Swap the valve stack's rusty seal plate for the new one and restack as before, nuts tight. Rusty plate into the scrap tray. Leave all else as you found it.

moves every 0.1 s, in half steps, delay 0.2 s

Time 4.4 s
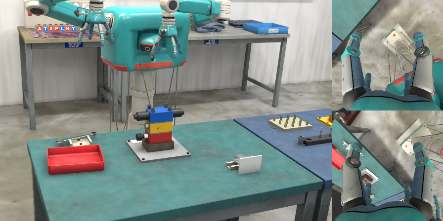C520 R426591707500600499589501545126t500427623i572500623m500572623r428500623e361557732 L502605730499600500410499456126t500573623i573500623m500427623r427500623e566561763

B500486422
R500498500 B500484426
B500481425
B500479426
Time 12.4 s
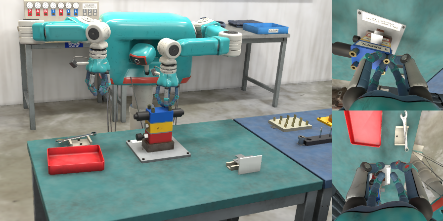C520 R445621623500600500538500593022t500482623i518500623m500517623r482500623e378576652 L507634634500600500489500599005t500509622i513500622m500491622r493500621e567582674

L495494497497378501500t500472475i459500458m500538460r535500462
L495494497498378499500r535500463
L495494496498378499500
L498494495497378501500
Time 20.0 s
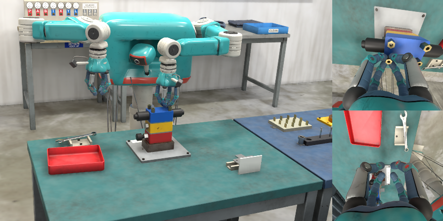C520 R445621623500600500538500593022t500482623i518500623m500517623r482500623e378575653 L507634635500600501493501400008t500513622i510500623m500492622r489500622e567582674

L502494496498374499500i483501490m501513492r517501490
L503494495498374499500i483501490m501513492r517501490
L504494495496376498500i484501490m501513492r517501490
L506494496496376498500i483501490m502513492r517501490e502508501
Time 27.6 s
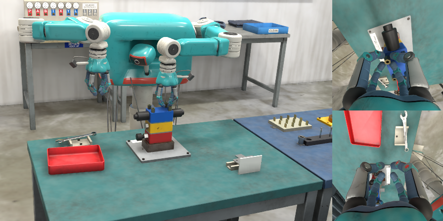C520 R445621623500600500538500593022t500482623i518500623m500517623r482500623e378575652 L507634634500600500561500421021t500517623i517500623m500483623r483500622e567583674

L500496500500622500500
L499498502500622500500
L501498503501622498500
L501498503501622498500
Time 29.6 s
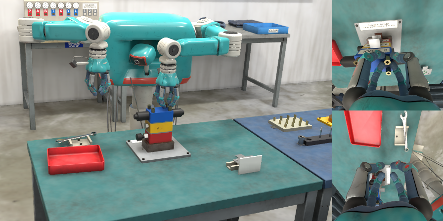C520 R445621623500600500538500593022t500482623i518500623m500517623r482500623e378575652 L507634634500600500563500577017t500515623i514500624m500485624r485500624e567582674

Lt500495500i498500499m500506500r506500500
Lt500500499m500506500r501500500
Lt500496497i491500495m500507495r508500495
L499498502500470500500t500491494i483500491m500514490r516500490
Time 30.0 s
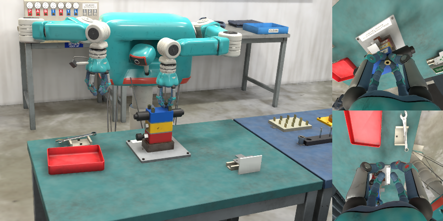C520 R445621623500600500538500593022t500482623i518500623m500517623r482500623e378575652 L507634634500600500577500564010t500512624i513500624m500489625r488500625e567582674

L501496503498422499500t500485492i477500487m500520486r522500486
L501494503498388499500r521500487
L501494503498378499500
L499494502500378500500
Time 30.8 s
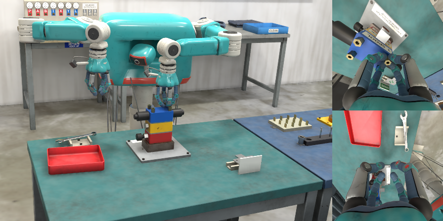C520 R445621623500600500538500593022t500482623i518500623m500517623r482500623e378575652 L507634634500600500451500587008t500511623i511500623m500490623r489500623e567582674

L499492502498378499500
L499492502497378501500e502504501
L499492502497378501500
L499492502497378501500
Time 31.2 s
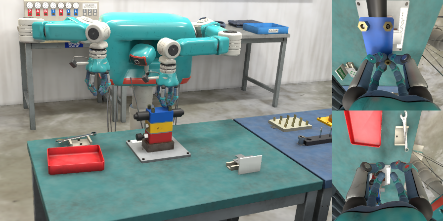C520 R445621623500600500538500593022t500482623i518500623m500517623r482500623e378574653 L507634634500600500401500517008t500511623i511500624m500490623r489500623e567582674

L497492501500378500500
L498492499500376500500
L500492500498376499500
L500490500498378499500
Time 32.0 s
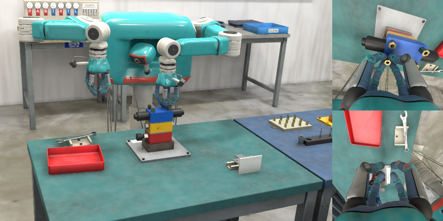C520 R445621623500600500538500593022t500482623i518500623m500517623r482500623e378574652 L507634634500600500506500400008t500511623i511500624m500490623r489500623e567582674

L500490500498378499500
L502490501497378501500
L502490501497376501500
L502490501498376499500e500504500
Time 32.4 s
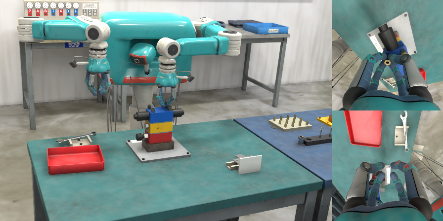C520 R445621623500600500538500593022t500482623i518500623m500517623r482500623e378574653 L506634634500600500581500442008t500511623i511500624m500490623r489500623e567581674

L502488501500378500500
L502488501500408500500
L501490503498456499500
L501490503
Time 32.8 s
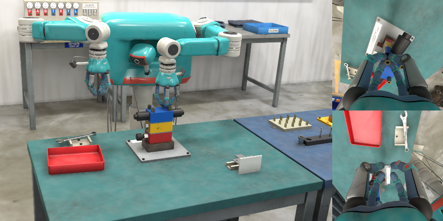C520 R445621623500600500538500593022t500482623i518500623m500517623r482500623e378574653 L507634634500600500598500520008t500511623i511500624m500490623r489500623e567582674

L501490503500500500500
Lt500487492i480501488m499518489r520501488
L501488503t500494497i490501495m500509496r510501495
Lt500501500i501500500m500499500r499500500
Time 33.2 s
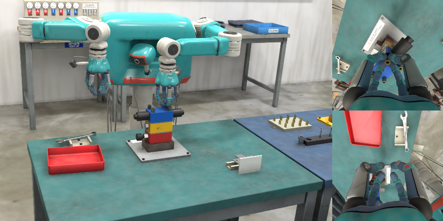C520 R445621623500600500538500593022t500482623i518500623m500517623r482500623e378574653 L507634634500600500597500525008t500511623i511500624m500490623r489500623e567582674

L501488503500532500500t500502500i502500500m500499500r498500500
L499492502500580500500t500503500i502500500m500498500r497500500
L499498502500610500500t500504499i503500499m500497499r497500499
L499502502500620500500t500505500i505500499m500494499r495500500
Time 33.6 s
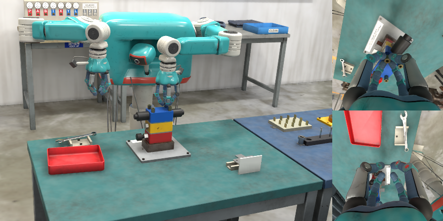C520 R445621623500600500538500593022t500482623i518500623m500517623r482500623e378574653 L507632634500600500600500498012t500513623i514500624m500487624r487500624e567581674

L501500503503622499500i504500499m500495499r496500500
L501500503503622499500r497500500
L498498504500622500500i501500500
L498500504500622500500
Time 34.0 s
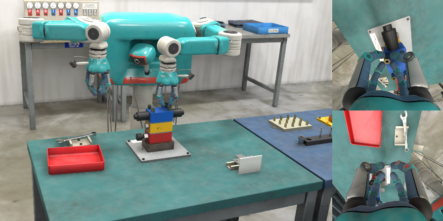C520 R445621623500600500538500593022t500482623i518500623m500517623r482500623e378574652 L507633634500600500562500421022t500518623i518500623m500483623r483500623e566582674

L501500503500622500500
L499498502500622500500
L499498502500622500500
L499498502501622498500
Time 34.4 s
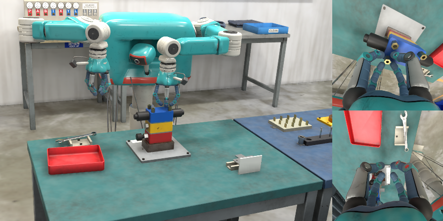C520 R445621623500600500538500593022t500482623i518500623m500517623r482500623e378574652 L507633634500600500477500403023t500518623i518500623m500482623r482500623e567582674

L501498503503622499500
L499498502502622501500
L499498502502622501500
L500498500500622500500
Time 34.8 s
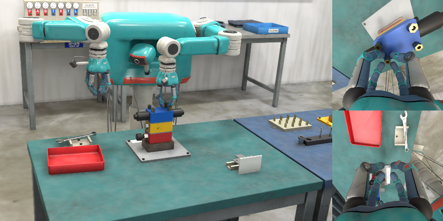C520 R445621623500600500538500593022t500482623i518500623m500517623r482500623e378574652 L507633634500600500410500457023t500518623i517500623m500482623r482500623e566581674

L499498502500622500500
L501498503500622500500
L501498503502622501500
L499500502502622501500
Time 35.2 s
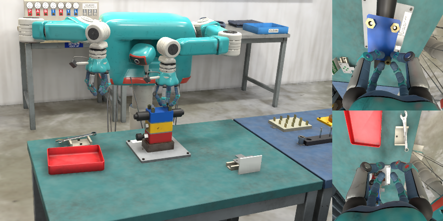C520 R445621623500600500538500593022t500482623i518500623m500517623r482500623e378574652 L507634634500600500410500544023t500518623i518500623m500482623r482500623e567581674

L499498502500622500500
L499498502500622500500t500499500i499500500r501500500
L500498500500622500500t500495500i495500500m500503501r505500500
L499500502503622499500m500503501
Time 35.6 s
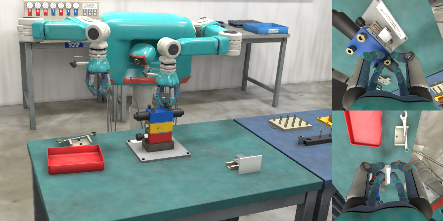C520 R445621623500600500538500593022t500482623i518500623m500517623r482500623e378574652 L507634634500600499478500598021t500518623i518500623m500483622r482500623e567582674

L499498502501590498500t500495500i494500500m500504501r505500500
L499496502500542500500t500495500i494500500m500505500r506500500
Lt500495500i494500500m500506500r506500500
Lt500500499i499500499m500506499r501500499
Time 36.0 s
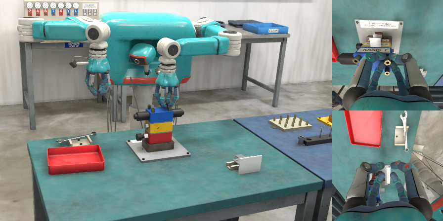C520 R445621623500600500538500593022t500482623i518500623m500517623r482500623e378574652 L507634634500600500540500592013t500513624i513500624m500486624r487500624e567582674

hold
L499498502500470500500t500493496i488500494m500508495r511500494
L501496503498422499500t500487494i481500490m500514491r518500491
L501494503498390499500t500483492i477500487m500519488r522500488
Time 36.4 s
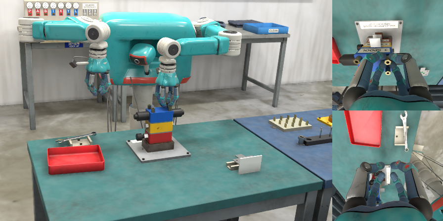C520 R445621623500600500538500593022t500482623i518500623m500517623r482500623e378574652 L507634634500600500533500595010t500513623i513500624m500489624r488500623e567582674

L499494502498380499500
L499492502499378502500r521500487
L499492502499378502500
L499492502498378499500e498506499
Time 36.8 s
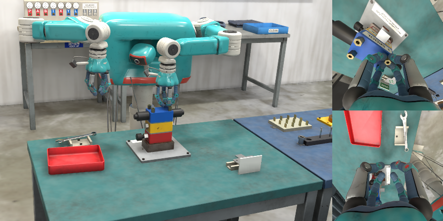C520 R445621623500600500538500593022t500482623i518500623m500517623r482500623e378574652 L507634634500600500451500587007t500511624i511500624m500490623r489500624e567581674

L499494502498380499500e498506499
L499496502498410499500
L499496502500458500500
hold
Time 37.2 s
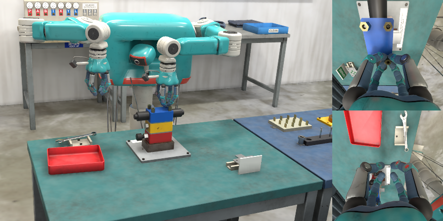C520 R445621623500600500538500593022t500482623i518500623m500517623r482500623e378574653 L507633634500600500403500525007t500511624i511500624m500491623r489500624e566581674

hold
R504498502 L501494503i479501488m500517489r521501487
R522498504500496500500 L505474503t500484491i479501488r521501487
R549498508500492500500 L515458505i479501487r521501487
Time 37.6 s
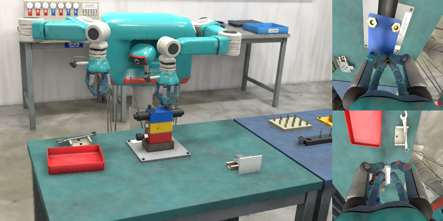C520 R445621623500600500538500593022t500482623i518500623m500517623r482500623e379575652 L507633634500600500402500520007t500511624i511500624m500490623r489500624e566581674

R582500510500484500500 L550466511i479502487r521502487
R603500511500480500500 L585482516i479502487r521502487
R616500513498476499500 L612494520i479502487r521502487
R617502514498474499500 L622500522i479502487r521502487
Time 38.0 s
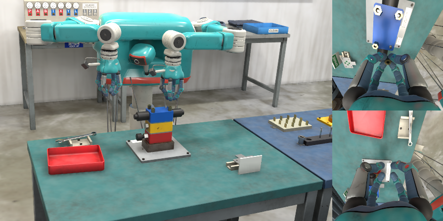C520 R461622625500600501528499596022t500482623i518500623m500517623r482500623e392576647 L517627636500600500402500521007t500511624i511500624m500491623r489500624e576578677

R615504514500474500500 L620514523i479502487r521502487
R607506513500476500500 L611534522i479502487r521502487
R577516510498482499500 L592568517502500501500i479502487r521502487
R544526505498488499500 L565594513i479502487r521502487
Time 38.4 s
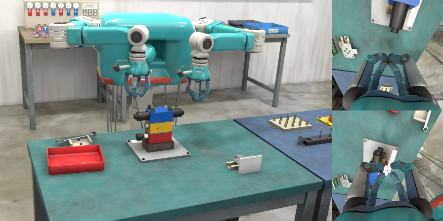C520 R485623628499600501509499600022t500482623i518500623m500517623r482500623e414577643 L542631640500600499402501521007t500511624i511500624m500491623r489500624e596580688

R516520503 L533612509t500484490i479502487r521502487
L514618504i479503487m500517490r521503487
L504618502i479503487r521503487
L499608502i479503487r521503487
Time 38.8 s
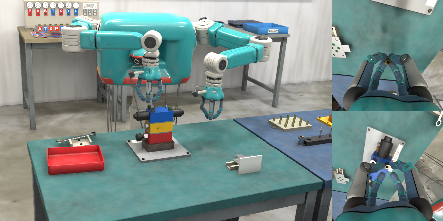C520 R491627628500600500504500600022t500482623i518500623m500517623r482500623e420579643 L552654642500600500402500520007t500511624i511500624m500490623r489500624e602592693

L498584504i479503487r521503487
L499558502i479503487r521503487
L499536502i479503487r521503487
L499524502i479503487r521503487
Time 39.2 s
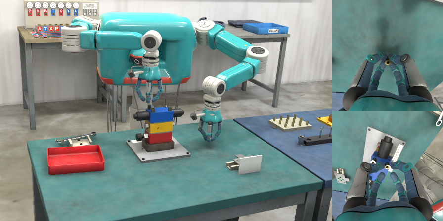C520 R491627628500600500504500600022t500482623i518500623m500517623r482500623e420579643 L552673642500600501402500520007t500511623i511500624m500490623r489500624e599602693

L501512503i479503487r521503487
L501508503i480503488r521503487
L501508503500500500500i480503488r521503488
Li480503488r521503488
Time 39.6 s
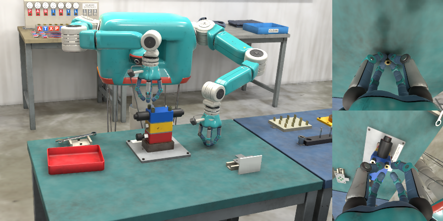C520 R491627629500600500504500600022t500482623i518500623m500517623r482500623e420579643 L552676642500600500402500520007t500511623i511500623m500490623r489500623e599604693

Li480503488r521503487
Li480503488r521503487
R501498498 Li480503488r521503487
Li480503488r521503487
R503498499 Li480504488r521504487
Li480504488r521504487
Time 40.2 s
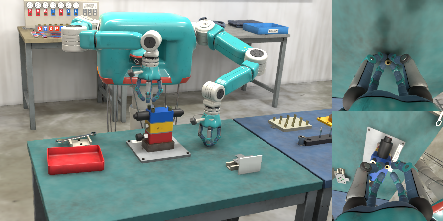C520 R491627628500600500504500600022t500482623i518500623m500517623r482500623e420579643 L552676642500600500402500520007t500511623i511500623m500490623r489500623e599604693

Li480504488r521504487
Li480504488r521504487
R502502501500520500500 Li480504488r521504487
R503508504500558500500 Li480504488r521504487
R503512504500586500500 Li480504488m499516490r521504487
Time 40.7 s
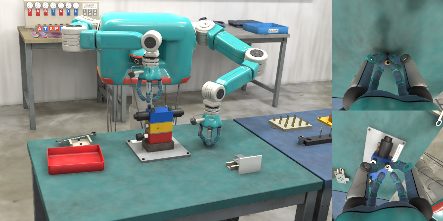C520 R491627628500600500506500600022t500482623i518500623m500517623r482500623e420579643 L552676642500600500402500520007t500511623i511500623m500490623r489500623e599604693

R503514504500594500500 Li480504488m499516490r521504487
R503516504500596500500 Li480504488m499516490r521504487
R503516504500596500500 Li480504488m499516490r521504487
R501514503500596500500t500505500i495500500m500495500r505500500 Lt500484490i480504488m499516490r521504487
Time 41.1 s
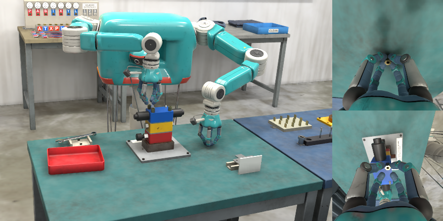C520 R492630629500600500562500578022t500482623i518500623m500517623r482500623e421580643 L552676642500600500402500520007t500511623i511500623m500490623r489500623e599604693

R500514500500596500500 Li480504488m499516490r521504487
R500510500500574500500t500505500i495500500m500494500r505500500 Li481504488m499516490r521504487
R500504500500536500500t500505500i495500500m500494500r506500500 Li481504488m499516490r521504487
R502500501499510502500t500505500i495500500m500494500r506500500 Li481504488m499516490r521504487
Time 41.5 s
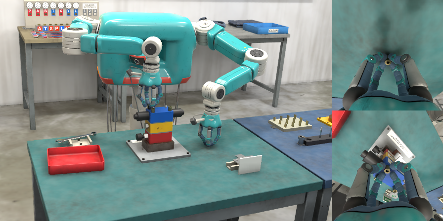C520 R492634629500600501598500521015t500486623i514500623m500514623r486500623e420582643 L552676642500600500402500520007t500511623i511500623m500490623r489500623e599604693

Rt500501500i495500500m500499500r500500499 Li480504488m499516490r521504487
R500498500500500500500t500504498i496500498m500494497r506500497 Li480504489m499516490r521504487
R500500500501472498500t500514491i482500488m500480487r520500487 L501506503t500491496i490502495m499508496r511502495
R500500500500426500500t500524483i469500474m500466473r534500474 L499502502t500500501i499500500m500501500r501500500
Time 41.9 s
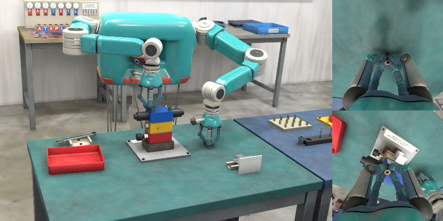C520 R492634629500600500599500511011t500488624i511500624m500512625r487500624e421581643 L552676642500600500402500520007t500511623i511500623m500490623r489500623e599604693

R500498500500392500500t500525482i467500472m500465471r535500472 L499500502t500502500i501500500m500499500r499500500
R502496501500380500500 L501500503t500503500i502500500m500498500r497500500
R501496503500378500500i468500473r533500473 L501500503t500504499i503500499m500497499r496500499
R501496503500376500500t500526480i465500468m500463467r536500468 L501498503t500505499i506500499m500494499r494500499
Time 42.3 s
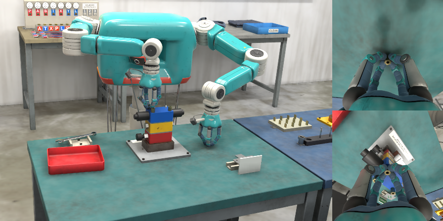C520 R492634629500600500577500563007t500490623i510500623m500510623r489500623e421582643 L552675642500600500402500520011t500513624i513500624m500488623r488500624e599604693

R501496503500376500500t500524483i468500473m500466472r533500473 L499484502t500506500i506500500m500495500r494500500
R501496503503378499500t500526480i465500468m500463467r536500468 L499458502t500505500r496500500
R501496503503378499500t500529476i462500462m500461461r539500462 L499428502t500501500i501500500r499500500
R501496503500378500500t500528477i463500464m500461462r538500464 L500406504500502500500
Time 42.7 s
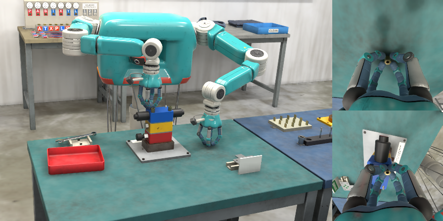C520 R492634629500600500498500600007t500490623i510500623m500510623r489500623e420582643 L552674642500600500402500520021t500518623i517500623m500484623r482500623e600602693

R501496503500378500500i462500463m500461461r538500463 L498390508500514500500m500499500
R500496504500378500500t500531473i460500457m500459455r541500457 L496380514500536500500t500499500
R500496504500378500500 L496380518500552500500
R498496504501378498500 L496382518502558501500
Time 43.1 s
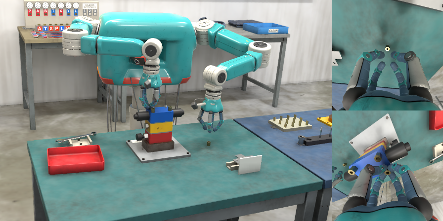C520 R492634629500600500421499561006t500490622i510500622m500510623r490500623e421582643 L551653643500600500404500528022t500518623i518500623m500483623r482500623e603590693

R498496504501378498500r540500458 L496396518502560501500
R498496504500378500500 L496420514500558500500
R498494504500378500500 L498452510500544500500
R499494502502378501500 L499478506500522500500
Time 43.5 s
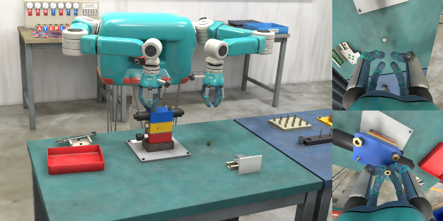C520 R492634629500600500403500476006t500490622i510500622m500510623r490500622e420582643 L551630646500600500425500566022t500518623i518500623m500482623r482500623e604579695

R499496502502378501500
R498494504500376500500t500529476i462500461m500460460r539500462
R499494502500376500500t500524482i467500470m500465469r534500471
R499496502500378500500
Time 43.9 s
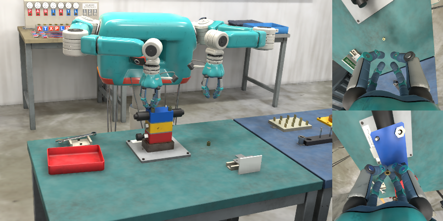C520 R492634629500600500458500409006t500490622i510500622m500510623r490500622e421582643 L550626647500600499435500576022t500518623i518500623m500482623r482500623e605578695

R499496502500378500500t500527479i464500465m500462464r537500466 L499498502
R499496502502378501500i464500466m500463465r537500467
R499496502502378501500i464500465m500462463r537500465
R499494502500378500500i464500466m500463465r537500467
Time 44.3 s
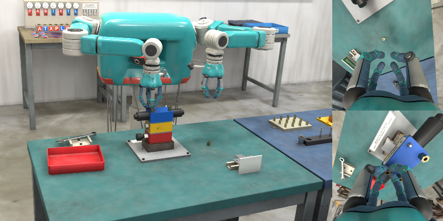C520 R492634629500600500545500411006t500490622i510500622m500510623r490500623e421582643 L550626647500600500435500576022t500518623i518500623m500482623r482500623e604578695

R499494502500406500500t500515491i479500486m500478485r522500486
R499494502500452500500t500500499i499500500m500499500r501500500
R500492500t500498500i501500500m500501500r499500500
Rt500498500i502500500m500502500r498500500
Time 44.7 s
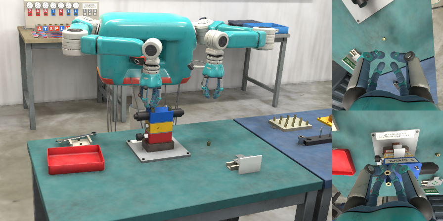C520 R492634629500600500594500465007t500490623i510500623m500511623r489500623e420582643 L550627647500600500435500576022t500518623i518500623m500482623r482500623e604578695

R499494502500528500500t500497499i503500499m500503499r497500499
R499498502500574500500t500496500i504500499m500506499r495500499
R499500502500608500500t500495500i505500500
R499500502500620500500t500497500m500504500r497500500
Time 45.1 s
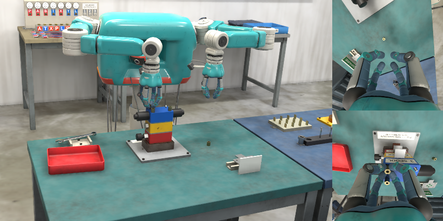C520 R492633629500600500589500454014t500486623i513500623m500514623r486500623e420582643 L550627647500600500435500576022t500518623i518500623m500482623r482500623e604578695

R500498504500622500500t500499500
R499498502500622500500i501500500
R499498502497622501500
R499498502497622501500
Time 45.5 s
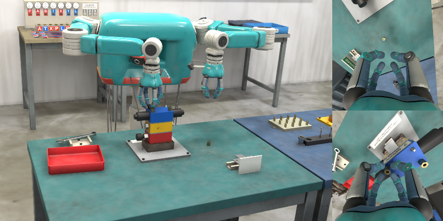C520 R492634629500600500522500402021t500482623i518500623m500517623r483500623e421582643 L550627647500600500435500576022t500518623i518500623m500482623r482500623e604578695

R501498503498622499500
R499498502500622500500
R499498502500624500500
R499498502498622499500
